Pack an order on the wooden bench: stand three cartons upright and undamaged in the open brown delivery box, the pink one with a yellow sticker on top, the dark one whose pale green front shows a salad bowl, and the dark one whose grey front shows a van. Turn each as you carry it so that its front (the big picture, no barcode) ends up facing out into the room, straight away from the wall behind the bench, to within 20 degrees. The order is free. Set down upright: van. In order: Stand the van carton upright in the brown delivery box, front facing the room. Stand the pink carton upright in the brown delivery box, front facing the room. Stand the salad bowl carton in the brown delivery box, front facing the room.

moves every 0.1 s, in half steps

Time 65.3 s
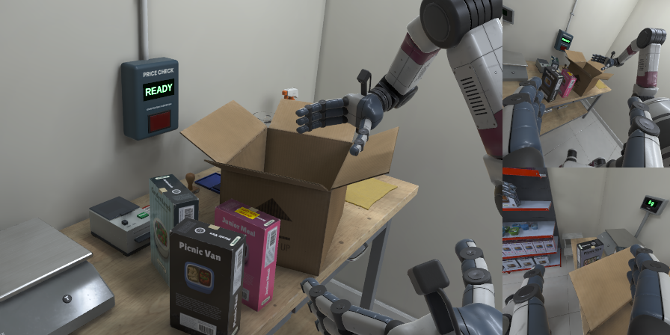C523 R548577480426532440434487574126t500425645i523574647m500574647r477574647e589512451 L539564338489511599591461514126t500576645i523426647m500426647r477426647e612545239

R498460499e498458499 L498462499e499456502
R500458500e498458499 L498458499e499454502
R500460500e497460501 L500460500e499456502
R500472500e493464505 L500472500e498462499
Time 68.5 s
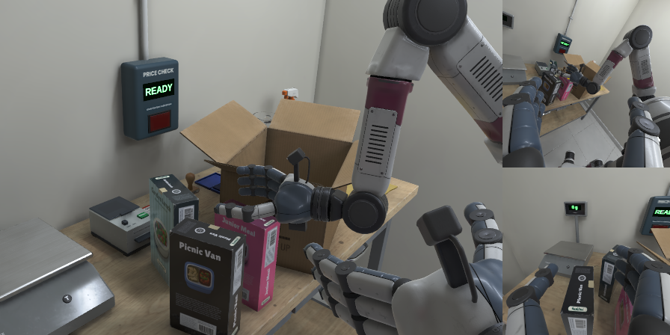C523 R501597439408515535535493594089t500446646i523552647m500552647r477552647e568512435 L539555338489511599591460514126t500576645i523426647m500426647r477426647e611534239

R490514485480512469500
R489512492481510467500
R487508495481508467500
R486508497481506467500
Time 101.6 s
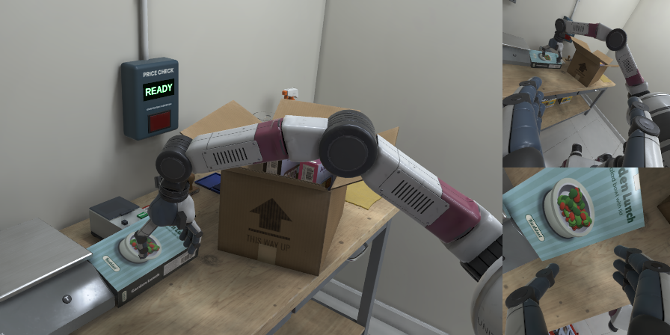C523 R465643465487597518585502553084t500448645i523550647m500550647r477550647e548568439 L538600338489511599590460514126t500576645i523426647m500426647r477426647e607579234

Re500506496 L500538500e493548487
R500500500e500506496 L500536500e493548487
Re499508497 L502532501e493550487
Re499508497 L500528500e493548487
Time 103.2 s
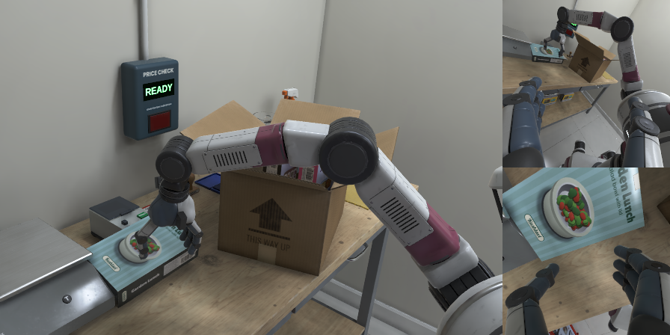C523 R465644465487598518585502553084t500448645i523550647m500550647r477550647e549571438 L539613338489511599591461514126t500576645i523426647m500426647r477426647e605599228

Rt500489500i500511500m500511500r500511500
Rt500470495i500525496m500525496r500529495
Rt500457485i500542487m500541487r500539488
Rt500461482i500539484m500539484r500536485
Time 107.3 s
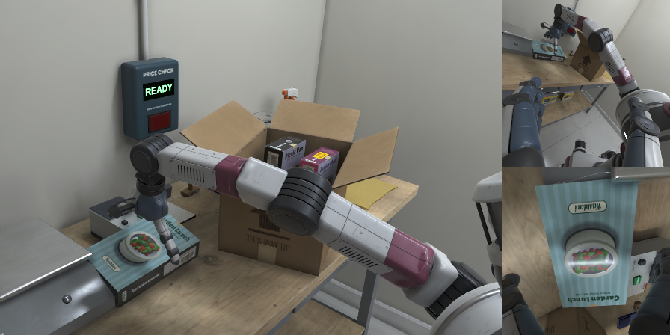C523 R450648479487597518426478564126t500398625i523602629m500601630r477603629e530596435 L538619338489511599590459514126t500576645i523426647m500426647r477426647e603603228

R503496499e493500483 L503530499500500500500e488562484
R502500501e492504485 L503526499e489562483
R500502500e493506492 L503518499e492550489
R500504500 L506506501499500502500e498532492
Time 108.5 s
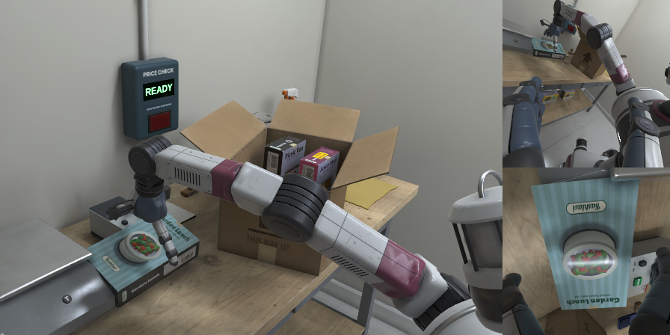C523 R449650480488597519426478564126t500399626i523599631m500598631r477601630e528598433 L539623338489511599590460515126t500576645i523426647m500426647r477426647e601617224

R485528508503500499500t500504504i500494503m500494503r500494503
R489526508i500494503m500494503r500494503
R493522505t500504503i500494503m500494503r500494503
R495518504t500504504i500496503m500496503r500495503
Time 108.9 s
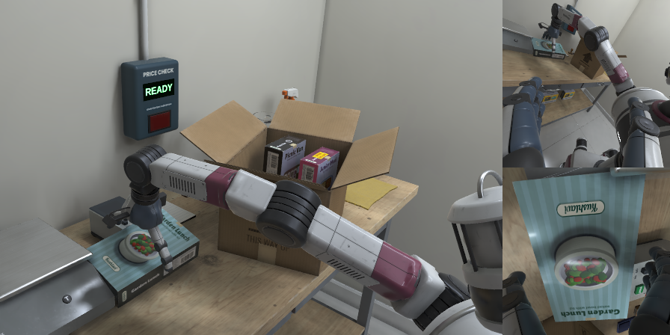C523 R447655482488597520426478564126t500403630i523592635m500591635r477592634e526602435 L539623338489511599590460515126t500576645i523426647m500426647r477426647e601617224

R499512502
Rt500503504 L500500500
R500500500t500502501r500500501
Rt500506504i500496502m500497502r500497502
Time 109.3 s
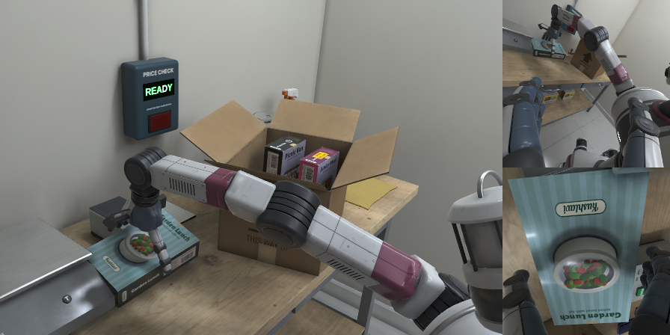C523 R447656482488597520426478564126t500407633i523590637m500589637r477590636e525602435 L539623338489511599590460515126t500576645i523426647m500426647r477426647e601617224

Rt500507505i500496503m500496503r500498502
Rt500504504i500495504m500495504r500495504
Rt500504503i500496503m500495503r500495503
Rt500507505i500495504m500494504r500494504
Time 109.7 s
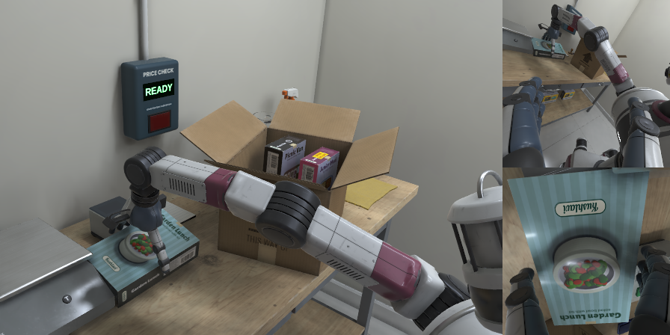C523 R447656482488597520426478564126t500412637i523584640m500584641r477585640e525603435 L539623338489511599590460515126t500576645i523426647m500426647r477426647e601617224

Rt500508505i500494503m500494503r500494503
Rt500507504i500494503m500495503r500496503
Rt500507504i500494504m500496503r500496503
Rt500501501i500501500m500501500r500496503
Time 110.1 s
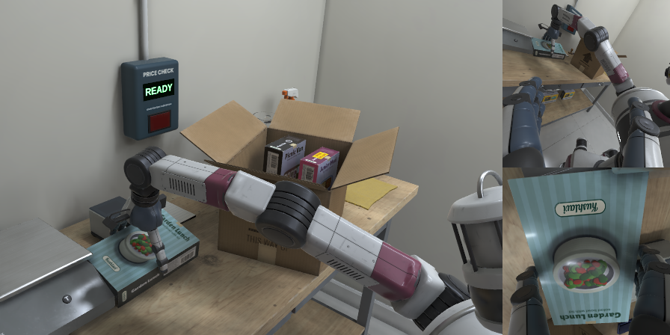C523 R447655482488597520426478564126t500417641i523580644m500581643r477581643e525603435 L539623338489511599590460515126t500576645i523426647m500426647r477426647e601617224

R500502500t500505502i500499500m500498501r500498501
Rt500513505i500494502m500493502r500494502
Rt500522508i500489504m500488504r500490504
Rt500523508i500488505m500488505r500488505
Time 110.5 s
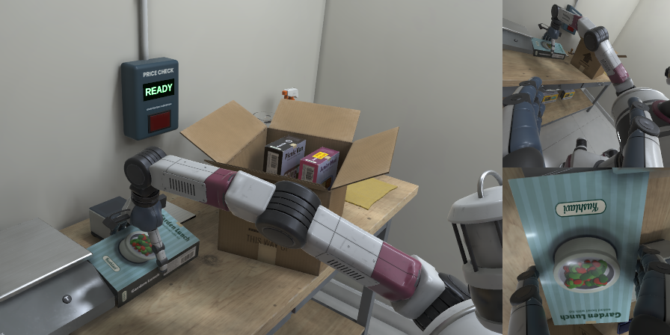C523 R447656482488597520426478564126t500420642i523579643m500579643r477580643e525602435 L539623338489511599590460515126t500576645i523426647m500426647r477426647e601617224

Ri500488505m500488505
hold
Rr500488504
hold
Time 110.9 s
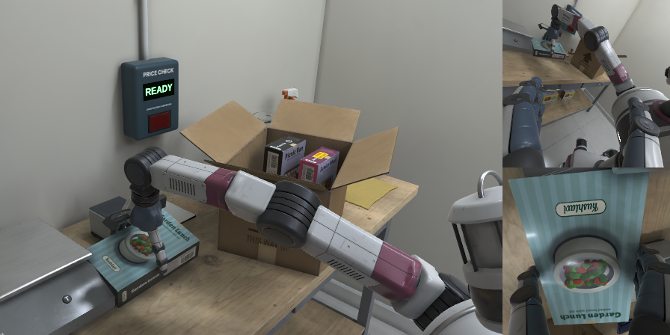C523 R447655482488597520426478564126t500420642i523579644m500579643r477580643e525602435 L539623338489511599590460515126t500576645i523426647m500426647r477426647e601617224

hold
R504502505
R513502509
R525500513
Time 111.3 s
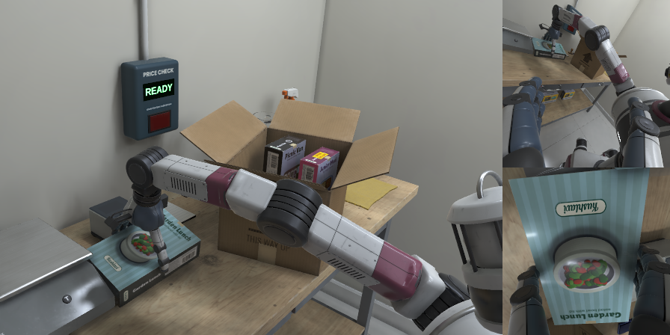C523 R449655483487597520426478563126t500420642i523579644m500579643r477579643e526601434 L539623338489511599590460515126t500576645i523426647m500426647r477426647e601617224

R532494513
R539480503
R541464488
R541450461
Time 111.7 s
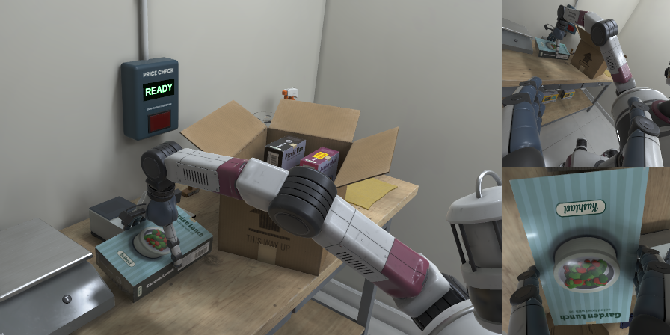C523 R457651482487597520426478564126t500420642i523579644m500579644r477579643e531593429 L539623338489511599590460515126t500576645i523426647m500426647r477426647e601617224

R537452440
R530458436
R526466443
R520474459
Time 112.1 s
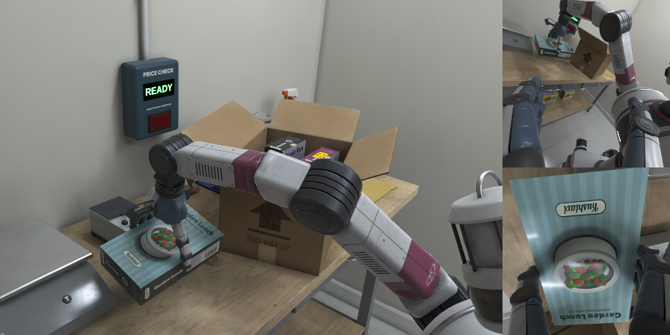C523 R463643470487597520426477563126t500420642i523579644m500579644r477579643e538584418 L539623338489511599590460515126t500576645i523426647m500426647r477426647e601617224

R512482473
hold
R502498496
hold
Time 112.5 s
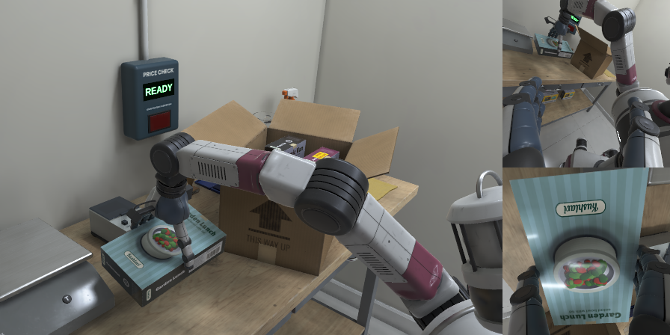C523 R464642467488597520426478564126t500420642i523579644m500579644r477579643e540582416 L539623338489511599590460515126t500576645i523426647m500426647r477426647e601617224

hold
hold
R500500500 L500500500
R500502500 L500496500
Re496504498 L502492501501500503500e504488502
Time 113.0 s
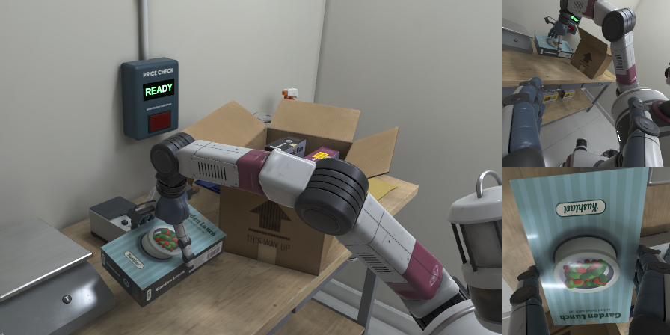C523 R464642467488597520426478564126t500420642i523579644m500579644r477579643e539582416 L539623338489511599590460515126t500576645i523426647m500426647r477426647e601617224

R500500500e497500501 L503488499e505482503
Re500496504 L503484499e505478503
Re502492505 L503480499e506474506
Re500492504 L502478501e505470507
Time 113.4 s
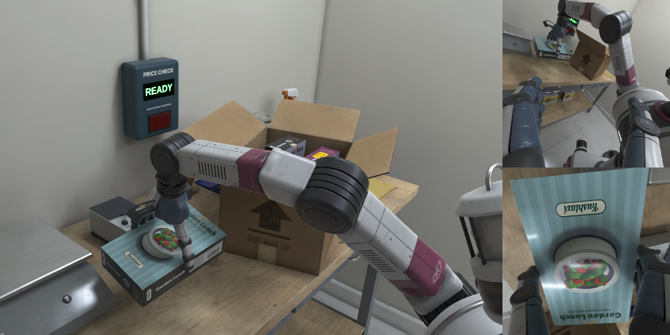C523 R464642467488597520426478564126t500420642i523579644m500579644r477579643e540582416 L540619338489511599591461514126t500576645i523426647m500426647r477426647e603612225

R498502499e502492510 L502476501e507464508
Re503490511 L503472499e509460509
R500504500501500498500e503492511 L500470500e509458509
Rt500521507m500487505e505488512 L500466500499500502500e510452512
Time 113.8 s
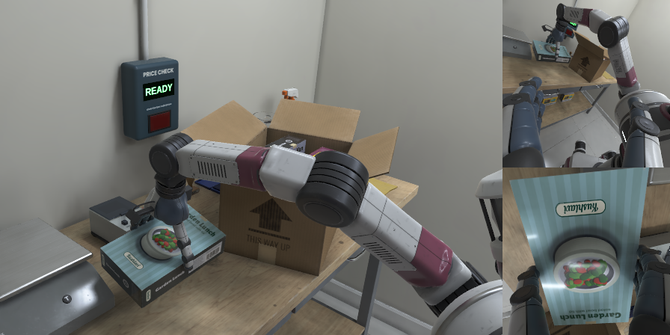C523 R463642467488597520426478564126t500420642i523579644m500579644r477579643e540580418 L540613338489511599591461514126t500576645i523426647m500426647r477426647e605604227

Re505492512 L503466499e508454511
Re507490513 L500464500e510448512
Re508488515 L500460500e511444513
Re508490515 L503458499e510442515
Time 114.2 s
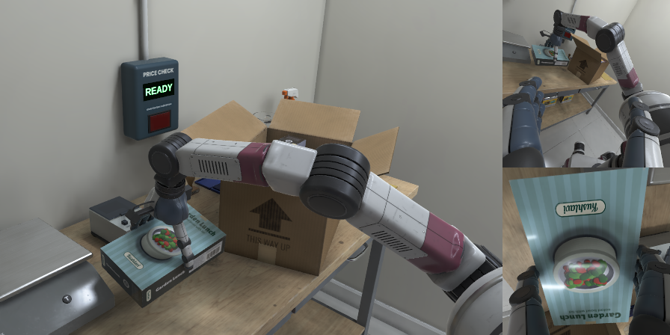C523 R464642467489597520426478564126t500419642i523579644m500579644r477579643e541578421 L540605339489511599591462514126t500576645i523426647m500426647r477426647e607593229

Re506492514 L498458499e510444515
Re507492513 L498456499e509446514
Re506492514 L500456500e509446514
Re509490514 L500452500e509444514
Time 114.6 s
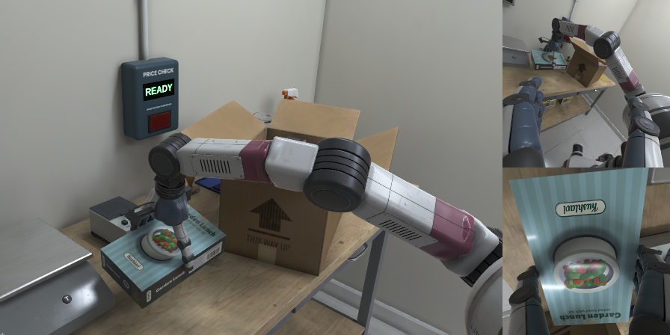C523 R463642467489597520426478564126t500419642i523579644m500579644r477579643e543576424 L540596338489511599591462514126t500576645i523426647m500426647r477426647e609582232

Re508492515 L500454500e509444514
R500498500e507490513 L498454499e507446513
R500498500499500502500e507492513 L498458499e505450512
Re507490513 L500458500e505448512
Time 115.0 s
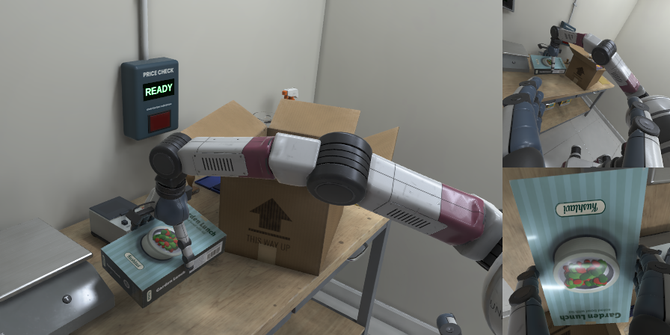C523 R464642467488597520426478564126t500419642i523579644m500579644r477579643e544575427 L540586338489511599591462514126t500576645i523426647m500426647r477426647e610571235

Re505490512 L500458500e505448512
Re503492511 L498460499501500498500e504454509
R501496498e504490509 L498464499e502458508
Re502490508 L500464500e502458505
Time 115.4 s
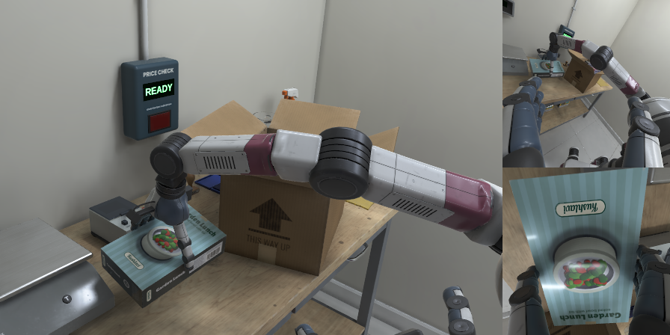C523 R464642467488597520426478564126t500419642i523579644m500579644r477579643e545573430 L539578338489511599591461514126t500576645i523426647m500426647r477426647e611561237

Re502490508 L500460500e502454505
Re502488510 L498458499e502452505
Re502488510 L498462499e502454505
Re501488507 L498462499e502456505
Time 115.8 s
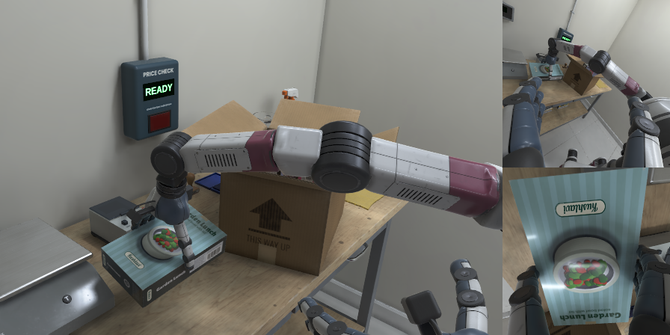C523 R464642467488597519426478564126t500419642i523579644m500579644r477579643e545571431 L539570338489511599591461514126t500576645i523426647m500426647r477426647e611551238

Re500488504 L500464500e501458503
Re500486504 L500466500e499460502
R500496500e499484506 L500468500e497462501
Re500486504 L500470500e500464500
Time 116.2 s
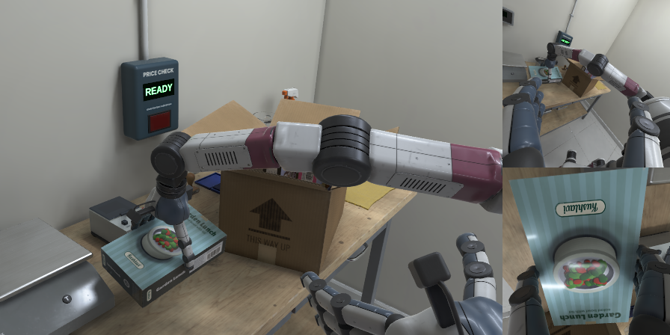C523 R464642467488597520426478564126t500419642i523579644m500579644r477579643e545569433 L539563338489511599591461514126t500576645i523426647m500426647r477426647e611543238

R500496500e499488502 L500474500e500470500
Re499490502 L501478498e500476500
L501478498e502478501
Re499492502 L500482500e502482501
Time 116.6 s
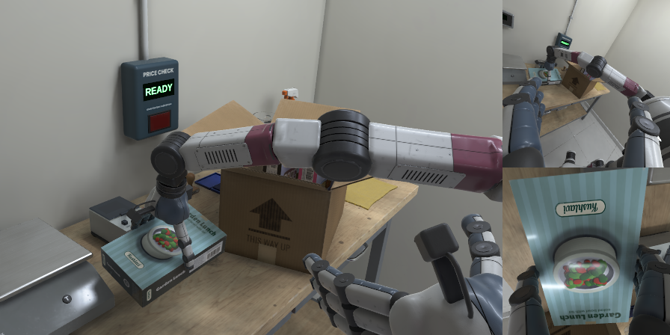C523 R464642468488597520426478564126t500419642i523579644m500579644r477579643e545567433 L539558338489511599591461514126t500576645i523426647m500426647r477426647e611537238

L500486500498500499500e499486502
L500488500e500488500
Le500492500
hold
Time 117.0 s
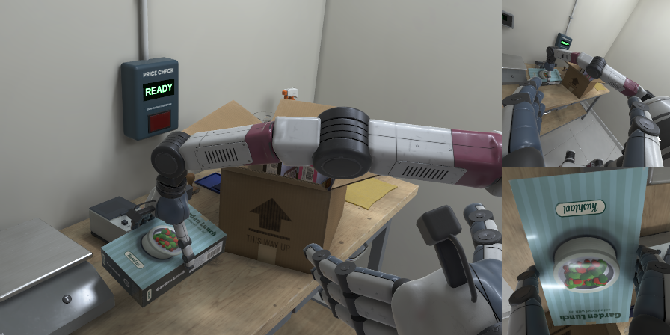C523 R464642468488597520426478564126t500419642i523579644m500579644r477579643e545566434 L539556338489512599591461514126t500576645i523426647m500426647r477426647e611535239

hold
L500498500
hold
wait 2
R495486502501494503500
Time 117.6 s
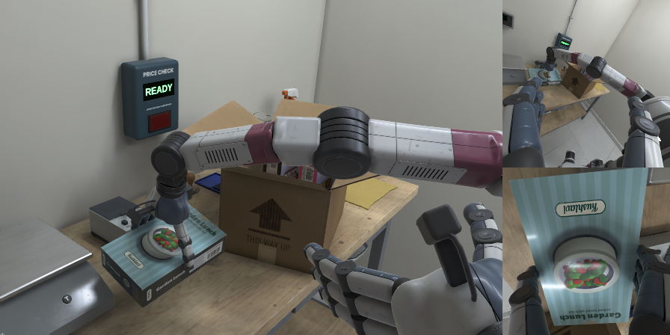C523 R464642468488597520426478564126t500419642i523579644m500579644r477579643e545566434 L539556338489512599591461514126t500576645i523426647m500426647r477426647e611535239

R487474502501486507500
R479468505502478510500
R474466506502472513500
R470470509502468513500
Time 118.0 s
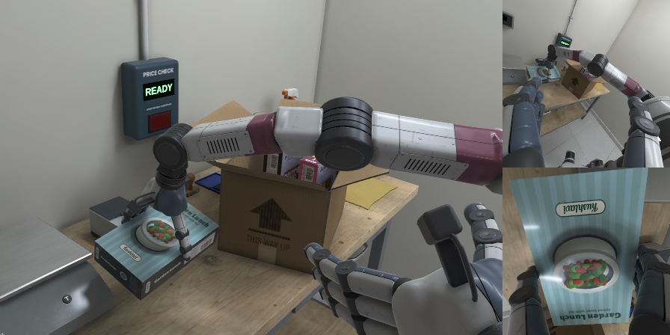C523 R460636468479596518419473552126t500419642i523579644m500579644r477579643e545561434 L539556338489512599591461514126t500576645i523426647m500426647r477426647e611535239

R466476509502466513500
R466484509504466514500
R465488506505466516500
R470490505505466516500
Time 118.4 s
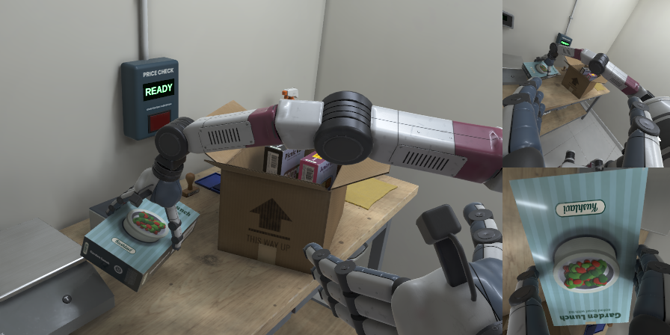C523 R452633470466593514412463530126t500419642i523579644m500579644r477579643e546561438 L539556338489512599591461514126t500576645i523426647m500426647r477426647e611535239

R475492500507466517500
R481492497508468518500
R489494494508468518500
R496492491510468519500
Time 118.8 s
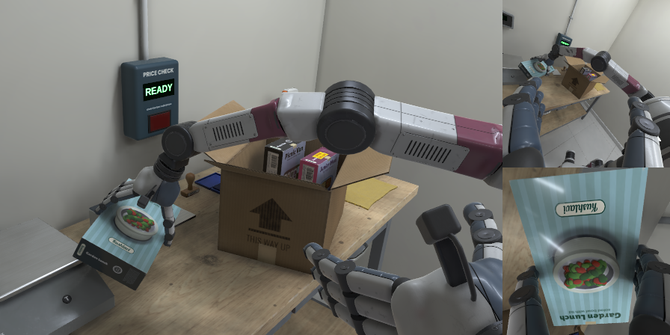C523 R448632470452587509413452507126t500419642i523579644m500579644r477579643e547555440 L539556338489512599591461514126t500576645i523426647m500426647r477426647e611535239

R504492488513470518500
R510492485515472519500
R517496482516474520500
R523498478518474521500i500490504
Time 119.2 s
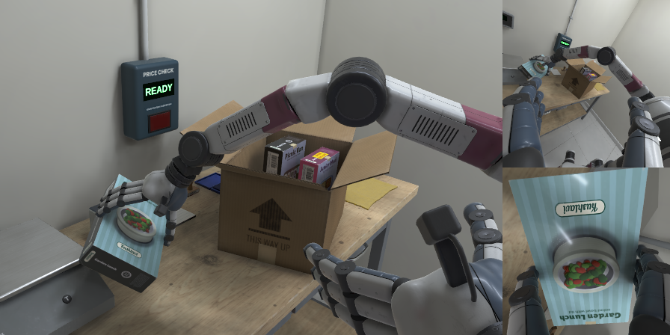C523 R449631467439579506422440483126t500419642i523578644m500579644r477579643e550544444 L539556338489512599591461514126t500576645i523426647m500426647r477426647e611535239

R528498477518476521500
R534498475521478520500
R538498475523482521500
R541498474526484523500e529488561
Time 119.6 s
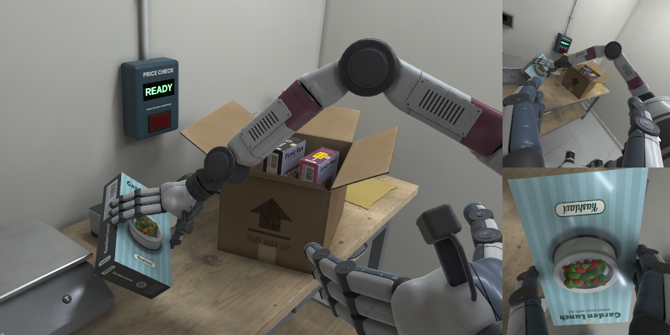C523 R455631461427568507436434462126t500419642i523579644m500579644r477579643e557537456 L539555338489512599591461514126t500576645i523426647m500426647r477426647e611535239

R544500474527486521500e522496548
R545498474528488520500
R546496477531490519500
R546494477533492520500
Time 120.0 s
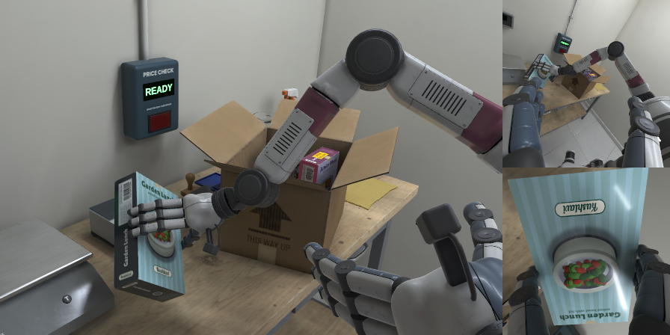C523 R464630456417554512450435442126t500419642i523579644m500579644r477579643e560536462 L539555338489512599591461514126t500576645i523426647m500426647r477426647e611535239

R547494480533494518500
R545492483533496515500
R543492484533498515500
R541494483535498514500e482504457
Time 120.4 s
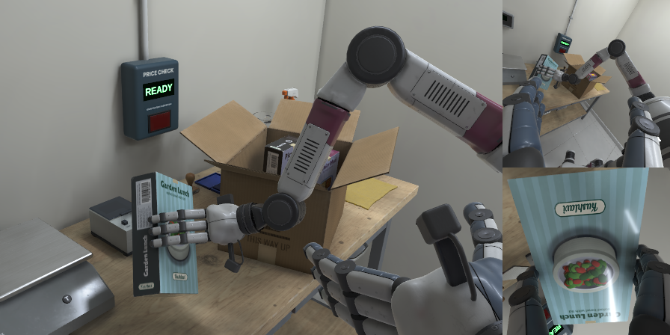C523 R474628452410540520460446426126t500419642i523579644m500579644r477579643e558534456 L539555338489512599591461514126t500576645i523426647m500426647r477426647e611535239

R539498482536502513500
R535504478537504511500
R531510471538506509500
R526522464536508508500 L501500498
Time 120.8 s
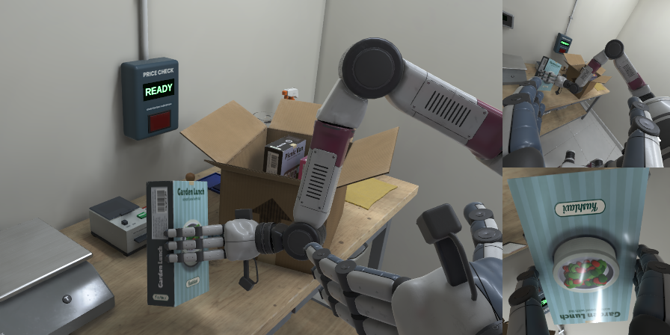C523 R481629448408526530462464415126t500419642i523579644m500579644r477579643e553537443 L539555338489512599591461514126t500576645i523426647m500426647r477426647e611535239

R523532458536510505500
R516540457537512504500
R511540458537512504500e478570427
R506536467533508502500
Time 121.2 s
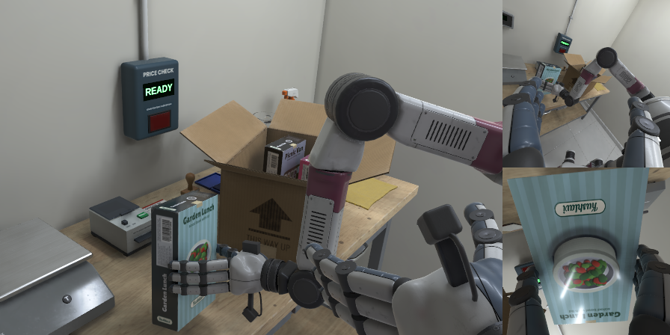C523 R485636440410514542456486411126t500419642i523579644m500579644r477579643e547549426 L539555338489512599591461514126t500576645i523426647m500426647r477426647e611535239

R504530480529506502500
R502528488521504502500
R501528494514502503500
R501530498
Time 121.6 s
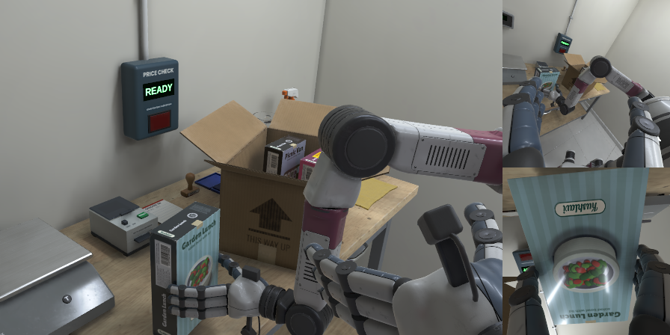C523 R485642437412506547453500412126t500419642i523579644m500579644r477579643e546560418 L539555338489512599591461515126t500576645i523426647m500426647r477426647e611535239

R502528501
R500520500
R500514500
hold
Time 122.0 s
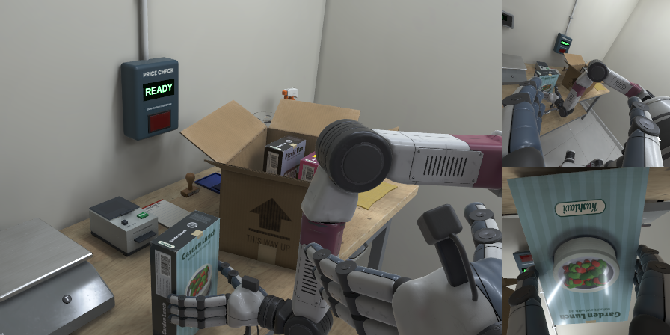C523 R485647437412505547453500412126t500419642i523579644m500579644r477579643e545565418 L539555338489512599591461514126t500576645i523426647m500426647r477426647e611535239

hold
hold
Rt500517506i500493502m500491503r500492503
R500500500t500505502i500498501m500497501r500497501
Rt500499500i500501500m500501500r500501500
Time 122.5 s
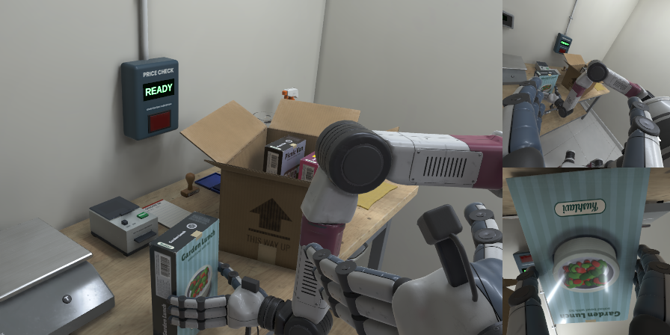C523 R485647437412506547453500412126t500419641i523579643m500579643r477579643e545565418 L539555338489512599591461514126t500576645i523426647m500426647r477426647e611535239

Rt500498499i500502499m500502499r500502499
Rt500497498i500503498m500503498r500503498
Rt500497497i500504497m500504497r500504497
Rt500490492i500509493m500509493r500509493
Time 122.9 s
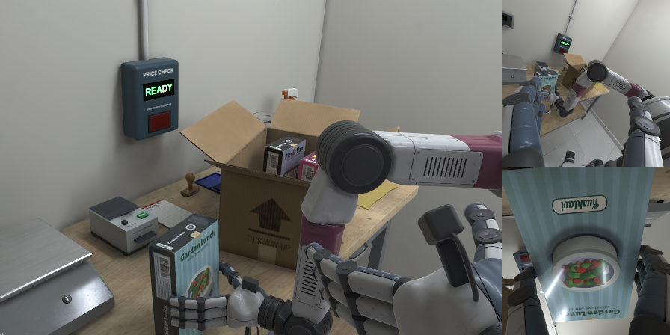C523 R485647437412505547453500412126t500416639i523583642m500582642r477582641e545565418 L539555338489512599591461514126t500576645i523426647m500426647r477426647e611535239

Rt500492494r500508495
hold
Rt500497499
R504500497t500499500r500501499
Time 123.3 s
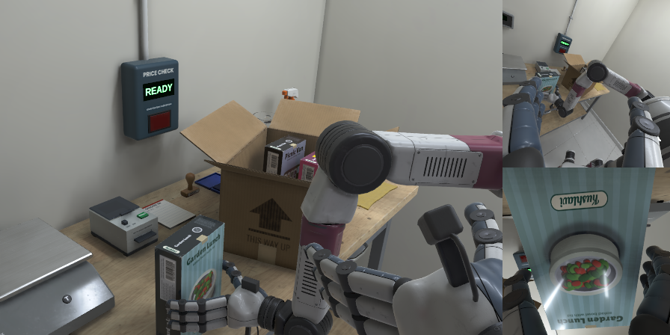C523 R485647437412505547453500412126t500408634i523590636m500590636r477590636e545565418 L539555338489512599591461514126t500576645i523426647m500426647r477426647e611535239

R522496489
R540490481
R550478479494498499500
R550470484484496496500t500505504i500497503m500498503r500497503
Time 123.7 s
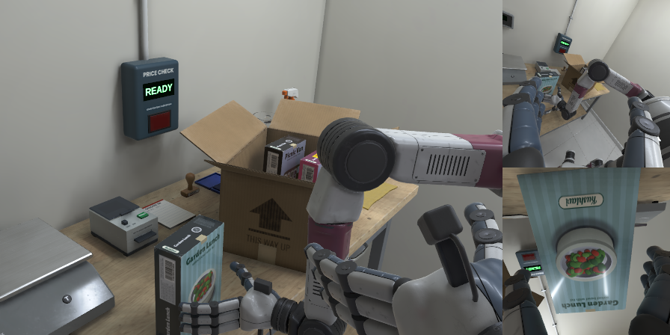C523 R492645434411507546454499411126t500408634i523590636m500590636r477590636e546562416 L539555338489512599591461514126t500576645i523426647m500426647r477426647e611535239

R545466492473494495500t500513509i500489508m500490508r500489508
R538466502467494494500t500513509i500489508m500489508r500488508e508430548
R531464505464494492500t500514508i500487508m500486508r500487508
R526460507462494491500t500514505i500487505m500486505r500487505
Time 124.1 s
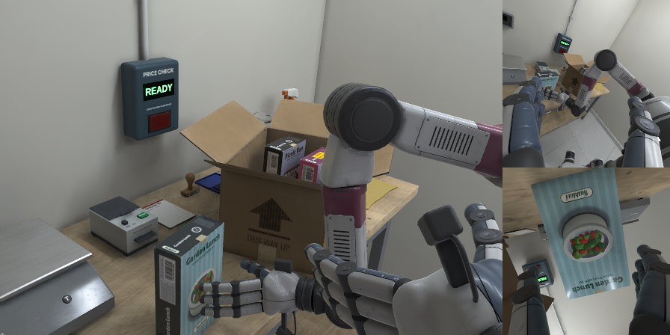C523 R500638433410520539458482411126t500420643i523580644m500580644r477579644e548548424 L539556338489512599591461514126t500576645i523426647m500426647r477426647e611535239

R521458507462494491500t500512503i500487503m500487503r500488503
R518456509462494491500t500506501i500489501m500490501r500489501
R515456510462496491500i500488500m500488500r500488500
R511454508460498490500t500501500i500488500m500488500r500489500
